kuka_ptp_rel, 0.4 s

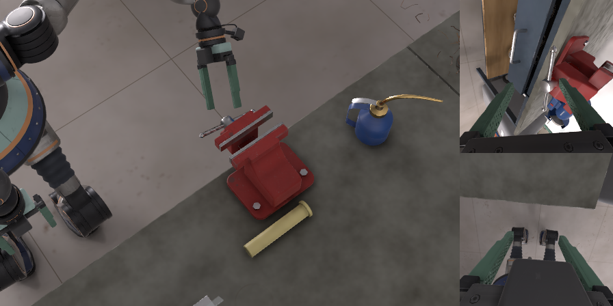R joints 115 9 -90 82 -66 97 -106, 411 9 999, 0 0 -100, 0 -100 0, 80. L joints 105 125 -111 103 127 -52 -116, 328 522 848, 73 -35 -59, 69 37 62, 80. Torso joints 236. Camera 1016 77 2232, -37 25 -90, 60 80 -3

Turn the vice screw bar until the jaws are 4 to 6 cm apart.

L: PTP_REL {A1 4.64, A2 -3.74, A3 -9.33, A4 -6.73, A5 2.78, A6 2.71, A7 -6.58}
